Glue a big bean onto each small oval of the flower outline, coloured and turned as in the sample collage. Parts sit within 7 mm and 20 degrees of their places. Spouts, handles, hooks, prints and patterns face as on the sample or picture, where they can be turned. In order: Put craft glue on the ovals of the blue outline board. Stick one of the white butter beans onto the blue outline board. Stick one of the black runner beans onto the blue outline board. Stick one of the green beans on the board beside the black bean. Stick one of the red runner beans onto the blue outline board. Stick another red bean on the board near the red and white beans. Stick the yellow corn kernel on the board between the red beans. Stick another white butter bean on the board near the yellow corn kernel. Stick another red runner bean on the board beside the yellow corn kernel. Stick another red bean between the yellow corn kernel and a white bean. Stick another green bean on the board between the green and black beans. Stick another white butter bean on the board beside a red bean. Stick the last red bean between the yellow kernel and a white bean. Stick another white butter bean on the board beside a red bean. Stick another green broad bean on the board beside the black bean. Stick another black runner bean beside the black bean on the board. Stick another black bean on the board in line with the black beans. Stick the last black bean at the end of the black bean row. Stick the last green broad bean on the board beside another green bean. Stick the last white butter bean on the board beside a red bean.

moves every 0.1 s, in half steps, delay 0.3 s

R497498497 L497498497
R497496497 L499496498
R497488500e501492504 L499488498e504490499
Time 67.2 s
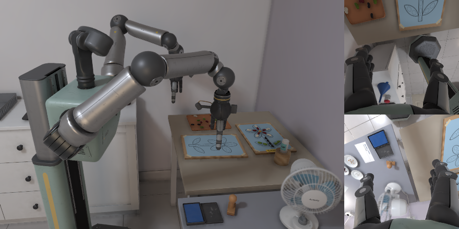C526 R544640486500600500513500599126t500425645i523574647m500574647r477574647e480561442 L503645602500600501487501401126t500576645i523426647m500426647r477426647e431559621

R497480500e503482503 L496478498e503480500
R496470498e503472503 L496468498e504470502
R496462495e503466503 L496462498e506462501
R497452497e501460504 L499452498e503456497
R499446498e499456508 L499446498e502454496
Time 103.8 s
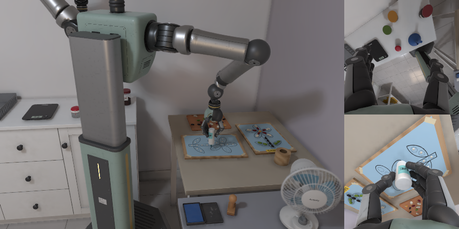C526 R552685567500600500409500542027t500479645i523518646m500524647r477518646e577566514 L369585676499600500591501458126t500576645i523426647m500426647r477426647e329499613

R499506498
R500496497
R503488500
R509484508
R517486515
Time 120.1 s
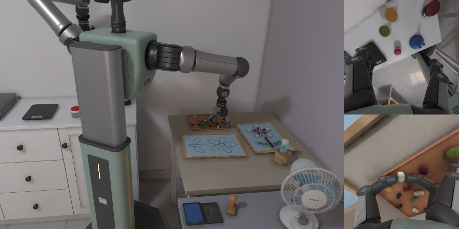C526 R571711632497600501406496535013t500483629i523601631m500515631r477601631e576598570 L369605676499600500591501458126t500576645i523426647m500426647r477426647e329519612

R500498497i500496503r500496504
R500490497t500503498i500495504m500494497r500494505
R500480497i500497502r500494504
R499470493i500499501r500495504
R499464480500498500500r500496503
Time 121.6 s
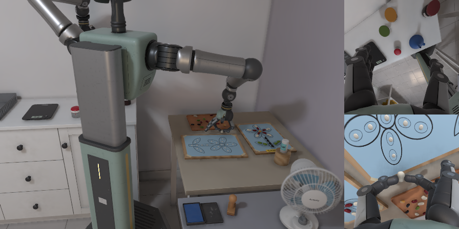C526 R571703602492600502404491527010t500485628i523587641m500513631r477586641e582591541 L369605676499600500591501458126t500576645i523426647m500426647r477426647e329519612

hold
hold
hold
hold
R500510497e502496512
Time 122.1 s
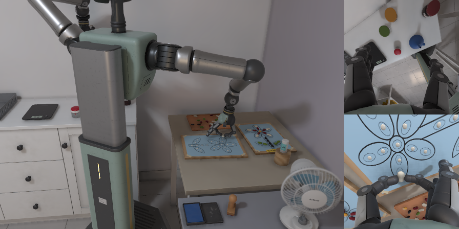C526 R571704594489599503404489525010t500485628i523584642m500513631r477582643e581590532 L369605676499600500591501458126t500576645i523426647m500426647r477426647e329519613

R499520496e501500514
R500518497e500504510
R499512496t500502500i500501499m500496498e499508506
R499506498t500501500i500501500m500498499
Rt500499500i500500501m500501500
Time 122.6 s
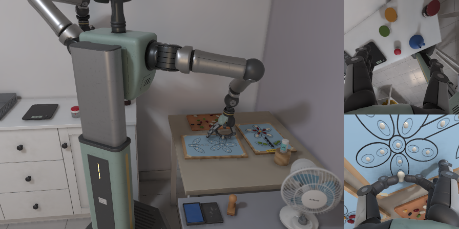C526 R571707594489599503404489525010t500485628i523584643m500513631r477582643e581590533 L369605676499600500591501458126t500576645i523426647m500426647r477426647e329519612

R499500498500500497500
Rt500499500m500502500
Rt500498500i500501499
R499500498500500500500m500502500
hold
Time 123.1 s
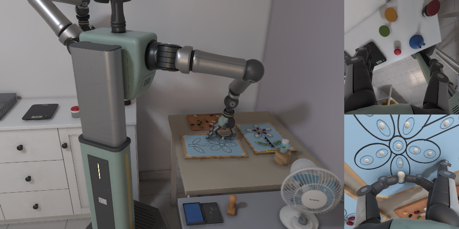C526 R571708594490599503404490525012t500484629i523585643m500514631r477583643e581590534 L369605676499600500591501458126t500576645i523426647m500426647r477426647e329519612

R499498498t500501500i500499500m500499500
R499492498m500499500
R498482501i500499501
R502474512499504498500i500504498r500504498
R502470524499506498500i500511493r500512493
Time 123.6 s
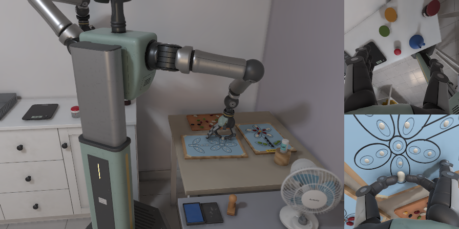C526 R571708593490599503404489525014t500483629i523585642m500515631r477583643e581590534 L369605676499600500591501458126t500576645i523426647m500426647r477426647e329519613

R504476546500512497500i500513491r500513491 L499500498
R508486563500518497500i500512491r500512492
R509496580499522498500r500510492
R511500592499524498500i500505496
R510504595499524496500i500504496r500504496
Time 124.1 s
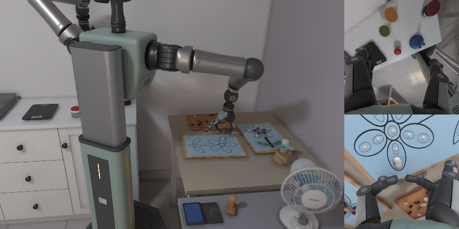C526 R572703599491600503405491530013t500484629i523593637m500514631r477591638e582589536 L369605676499600500591501458126t500576645i523426647m500426647r477426647e329519613

R509504593499524496500i500503497r500504496e483512594
R509504590497526497500r500503498e478510596
R512504591499524496500
R509506578499520496500r500504496
R506504565499518498500r500502498
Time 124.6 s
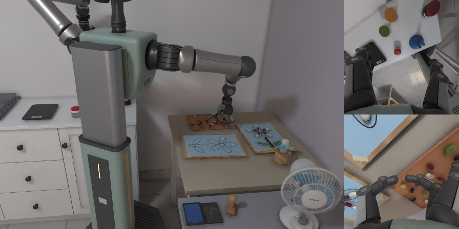C526 R577703627494600503415494553013t500484629i523602630m500514631r477599632e580593559 L369605676499600500591501458126t500576645i523426647m500426647r477426647e329519613

R504502543499512498500
R503500526500508497500
R500500510
hold
hold
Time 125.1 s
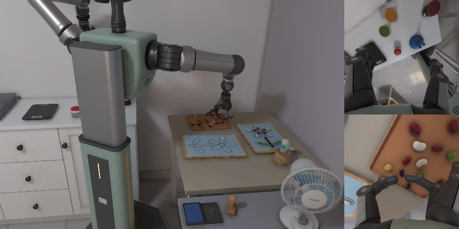C526 R579704645497600502425497566013t500484629i523602629m500514631r477602629e572597579 L369605676499600500591501458126t500576645i523426647m500426647r477426647e329519612

hold
R500508497
R503518497
R502522496
R500520497
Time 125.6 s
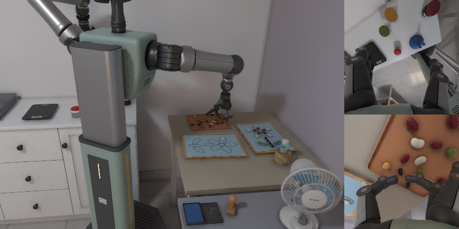C526 R579705646498600502426497567013t500484629i523602629m500514631r477602629e572597580 L369605676499600500591501458126t500576645i523426647m500426647r477426647e329519612

R500516497
R499512498
hold
hold
Rt500501501m500498500
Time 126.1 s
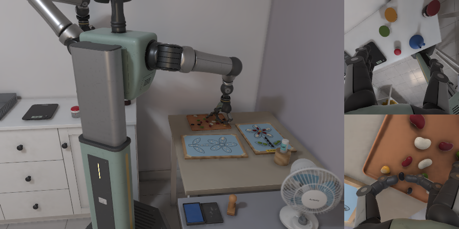C526 R580710646498600502426497567013t500484629i523602629m500514631r477602629e570600581 L369605676499600500591501458126t500576645i523426647m500426647r477426647e329519612

Rt500504501m500495500
Rm500495500
Rt500502500m500498500
Rt500501499i500499501m500497498r500499501
Rt500502498i500494505m500495496r500494505
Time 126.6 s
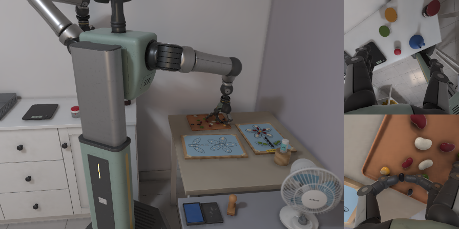C526 R580711646498600502426497567010t500485629i523602629m500513631r477602629e570601582 L369605676499600500591501458126t500576645i523426647m500426647r477426647e329519612

hold
R500490497t500503498i500494505m500495497r500494505
R500480497i500494505m500495498r500494505
R499468496501496502500i500493505r500494505
R495464491500492500500i500493505r500493505
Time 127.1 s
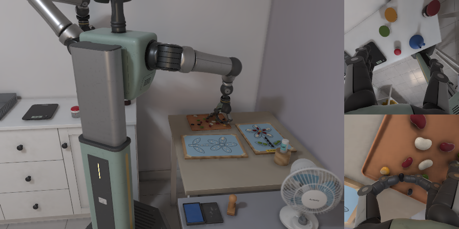C526 R580711646498600502426497567008t500486629i523598633m500511630r477598633e570601582 L369605676499600500591501458126t500576645i523426647m500426647r477426647e329519612

R490466485500486500500i500494504r500496503
R487476477500480500500i500495503r500499501
R483486470500472500500i500496502r500499500
R478494464501466502500r500501500e514484479
R476498461501464502500i500497502e513486474
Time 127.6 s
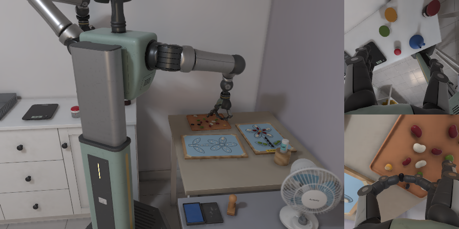C526 R578703643497600502420496560007t500486629i523589640m500511630r477590639e573597578 L369605676499600500591501458126t500576645i523426647m500426647r477426647e329519612

R476498461500464500500i500496502
R476500461500464500500r500500499
R476500461498462501500i500498500r500497502
R476500461498464501500r500495503
R476500461501464502500r500495503
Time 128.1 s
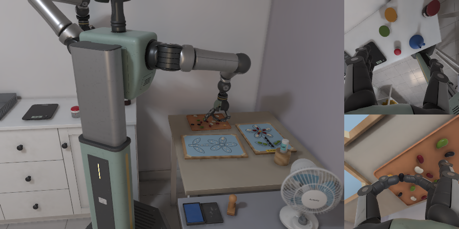C526 R572702634497600502405496532007t500486629i523583643m500511630r477590639e577593570 L369605676499600500591501458126t500576645i523426647m500426647r477426647e329519612

R476500461501464502500
R474500459500464500500
R476500461500464500500i500500501r500498501
R476500461498462501500
R476500461498462501500
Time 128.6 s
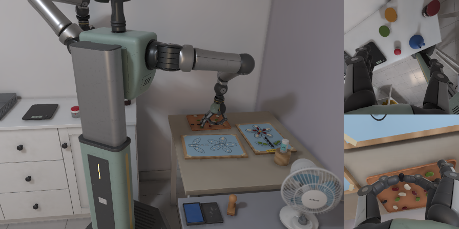C526 R565702623495600500400495497007t500486629i523582642m500511630r477585642e579591562 L369605676499600500591501458126t500576645i523426647m500426647r477426647e329519613

R476500461500464500500e505494483
R476502461500464500500e504492486
R477502462500464500500
R476500461498464501500
R476500461498464501500
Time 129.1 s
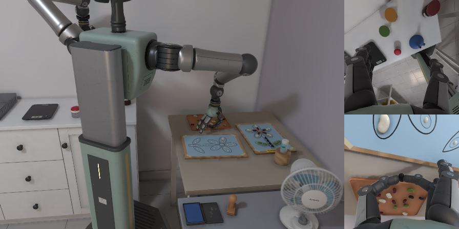C526 R558703614495600498406495465007t500486629i523582643m500511630r477584643e580590557 L369605676499600500591501458126t500576645i523426647m500426647r477426647e329519613

R476500461500464500500
R476500461500464500500
R476500461500464500500
R476502461498462501500
R476502461498462501500
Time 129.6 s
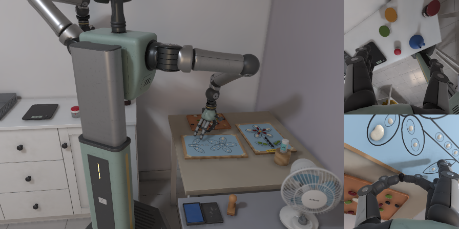C526 R551703602496600496426495433007t500486629i523582643m500511630r477583643e581589552 L369605676499600500591501458126t500576645i523426647m500426647r477426647e329519612

R476502461500464500500
R474500459500464500500e501498489
R474500459500464500500m500496499r500499500e501496492
R477500462500464500500
R476500461498462501500
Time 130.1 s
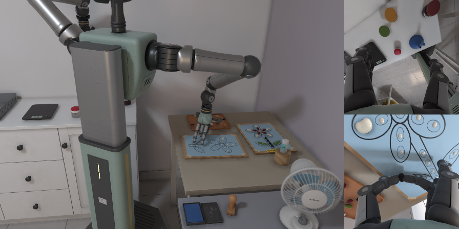C526 R544704592497600495454494411007t500486629i523582643m500511630r477583643e582590547 L369605676499600500591501458126t500576645i523426647m500426647r477426647e329519612

R476500461498464501500
R477500462500464500500
R479500468500468500500
R483500473500476500500e497512490
R488500479500484500500e498510488
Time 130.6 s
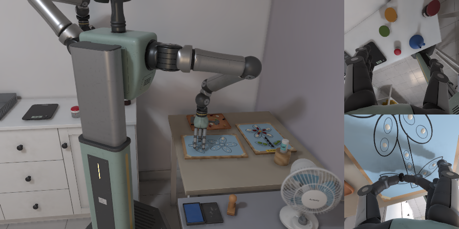C526 R537704581499600493488493401007t500486628i523582643m500511631r477582643e582590544 L369605676499600500591501458126t500576645i523426647m500426647r477426647e329519613

R493500488500490500500e499506496
hold
R499500498500498500500
R499498498
hold
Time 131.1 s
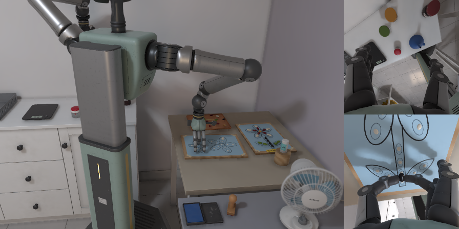C526 R534705576500600493506493400007t500486628i523582643m500511631r477582643e581592542 L369605676499600500591501458126t500576645i523426647m500426647r477426647e329519613

R500500497
R500510497
R502520496
R502520496
R500514497
R499506498t500501500m500499500
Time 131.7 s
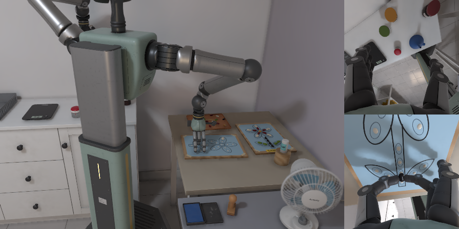C526 R534705576500600493506493400007t500486628i523582643m500511631r477582643e581592542 L369605676499600500591501458126t500576645i523426647m500426647r477426647e329519613

Rt500499500m500501500
hold
Rt500498500
Rm500501500
Rt500498500m500502500
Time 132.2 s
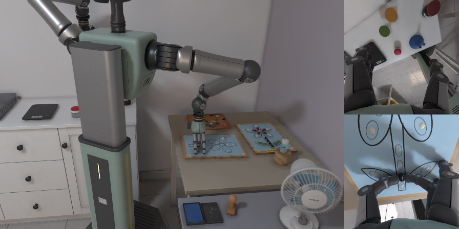C526 R534708576501600492506492401008t500486629i523584643m500512632r477584642e581594543 L369605676499600500591501458126t500576645i523426647m500426647r477426647e329519613

Ri500498501r500498501
Rt500499500
R500494497t500499500m500502500
R500486500t500499500i500497501
R505476509503498500500i500498501
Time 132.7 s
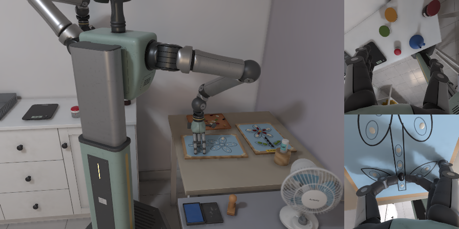C526 R534708576501600492506492401012t500484629i523584643m500514631r477584642e581594544 L369605676499600500591501458126t500576645i523426647m500426647r477426647e329519613

R511470522502494499500i500509495m500501499r500509495
R519474542502486499500i500514492r500512493
R527484561501480502500i500513491r500513492
R534494576501476502500i500512492r500511492
R540498586502472499500i500509493r500509493
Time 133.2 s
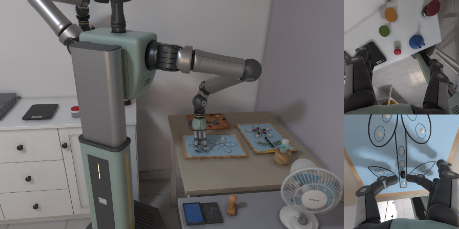C526 R535704578501600493508493401015t500483628i523583643m500516631r477583642e581592543 L369605676499600500591501458126t500576645i523426647m500426647r477426647e329519613

R541500588502472499500i500507494r500507495e492490563
R541500591501472502500i500504497
R541502591501472502500
R539504589502472499500
R539504589502472499500
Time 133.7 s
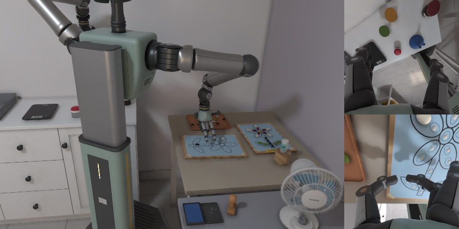C526 R545702599502600494531494405016t500483628i523601631m500516630r477600631e581590555 L369605676499600500591501458126t500576645i523426647m500426647r477426647e329519613

R539502589501472502500
R539502589501472502500
R541502588503472500500
R541502588503472500500e466498572
R538504585502472499500
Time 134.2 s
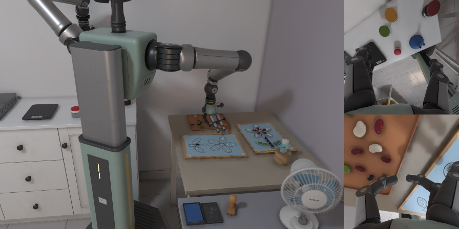C526 R557703625503600495556495417016t500483628i523603629m500516630r477602630e577589571 L369605676499600500591501458126t500576645i523426647m500426647r477426647e329519612

R532502574502476499500
R527502558501480502500
R520500540501486502500
R512500521502492499500
R505500509
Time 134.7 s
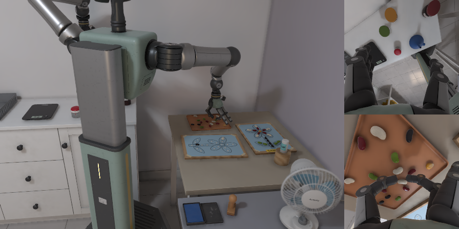C526 R568704647503600497574496433016t500483628i523603629m500516630r477602630e568590590 L369605676499600500591501458126t500576645i523426647m500426647r477426647e329519612

R501498502
hold
hold
R502508499499500498500
R502518499497498497500
